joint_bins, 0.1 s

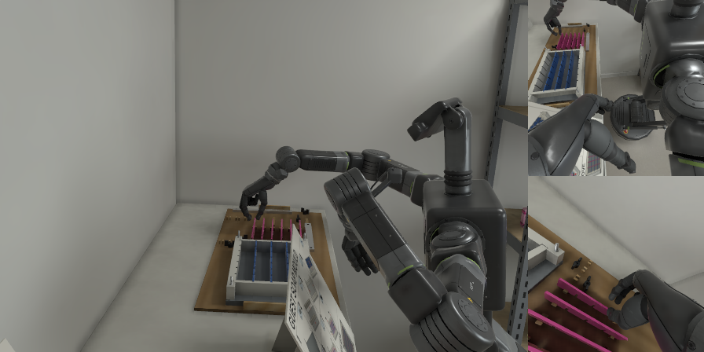R joints 103 53 -91 83 81 -59 21, 630 -300 76, 0 0 -100, 98 21 0, 12, tips 15 34 124, 24 60 126, 7 61 125, -10 40 66, -22 40 59. L joints 77 86 -33 128 146 -103 7, 187 278 202, -58 4 -81, -36 89 30, 96, tips 15 12 123, 21 -106 124, 4 -106 125, -13 -107 122, -28 -104 102. Torso joints 210. Base. Camera 196 1338 659, 23 -94 -25, -97 -25 4

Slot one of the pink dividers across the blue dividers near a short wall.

128 128 128 128 128 128 129 32 128 128 128 128 128 128 128 128 128 128 128 128 128 128 128 128 128 128 128 128 128 128 255 128 128 128 128 128 128 128 128 128 128 128 128 128 128 128 128 128 128 128
